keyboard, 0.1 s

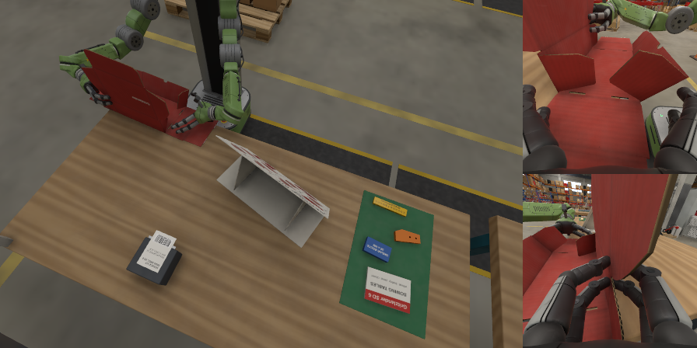R -605 828 763, 77 14 -62, -61 -11 -78, 0, tips 19 -4 145, 18 8 146, -18 8 143, -18 -6 146. L -306 878 742, -89 35 29, 31 1 95, 126, tips 19 95 132, 18 -102 129, -18 -95 134, -18 95 134. Base. Camera 1716, 4 89 45, 100 -4 0

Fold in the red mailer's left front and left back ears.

L> d1 r1 w1 j1
